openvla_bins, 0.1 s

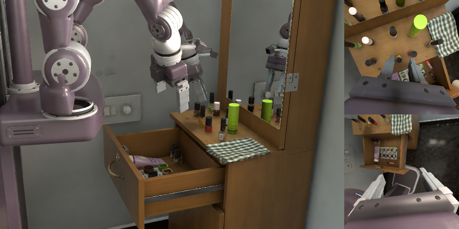R -2 -47 1171, 6 73 68, 56 53 -63, 94. L 109 -65 1597, 35 90 26, -16 33 -93, 39. Base. Camera 1299, 2 -94 -34

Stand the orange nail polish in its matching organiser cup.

128 128 128 128 128 128 255 129 129 129 128 128 128 106 128 128 128
